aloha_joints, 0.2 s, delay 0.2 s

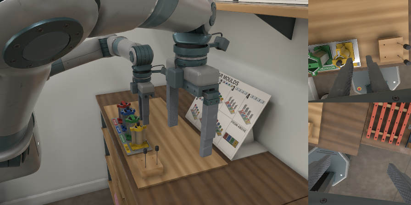R joints -14 132 28 117 -50 79 -142, 455 -362 341, 0 0 -100, 0 -100 0, 128. L joints 97 23 -88 113 98 -93 85, 512 44 175, 1 2 -100, -8 -100 -2, 30. Torso joints 669. Base. Camera 187 -776 638, 38 83 -41, 91 -42 -2
[1.701, 0.403, -1.531, 1.970, 1.702, -1.623, 1.488, 0.23, -0.253, 2.299, 0.483, 2.034, -0.880, 1.383, -2.472, 1.00, 0.669, 0.000, 0.000, 0.000]

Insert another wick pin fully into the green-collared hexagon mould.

[1.683, 0.163, -1.548, 1.806, 1.681, -1.584, 1.556, 0.23, -0.252, 2.299, 0.484, 2.033, -0.877, 1.384, -2.472, 1.00, 0.668, 0.000, 0.000, 0.000]
